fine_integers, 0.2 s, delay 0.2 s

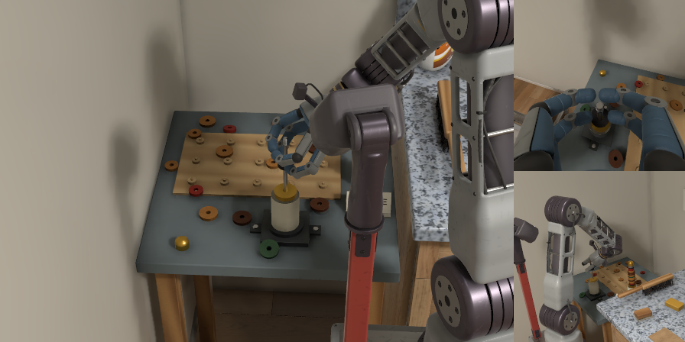R 608 326 169, -26 72 -64, 94 34 1, 3, tips 18 -11 128, 18 7 127, -18 19 131, -18 -18 130. Camera -563 249 1118, 77 7 -64, 8 -100 -2
60843,32582,16867,-13511,-19296,-6371,261,1848,-1141,12793,1842,720,12715,-1842,1924,13060,-1842,-1805,13002

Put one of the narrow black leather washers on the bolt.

60923,32496,11560,-13209,-18901,-6701,256,1850,-1098,12768,1842,663,12644,-1842,1172,12669,-1842,-1113,12758
